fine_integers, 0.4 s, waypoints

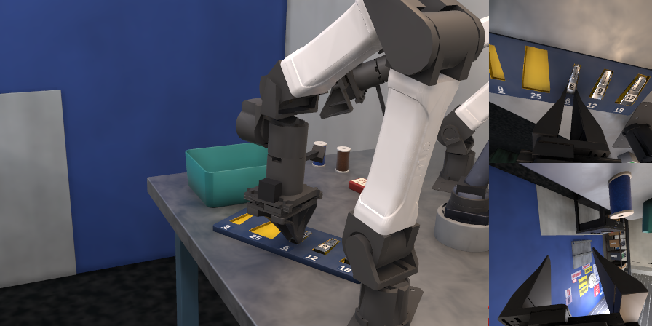R 359 -299 110, 90 10 -43, -15 98 -10, 75. L 239 173 24, 1 4 -100, -99 16 0, 15. Camera -82 981 453, 43 -84 -34, -89 -46 2
35907,-29912,10988,-2200,20037,-19,7500,23870,17296,2370,-20181,23600,385,1476

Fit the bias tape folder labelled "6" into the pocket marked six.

35908,-29900,10992,-2204,20036,-17,7500,23873,17354,2195,-20410,23902,-151,475
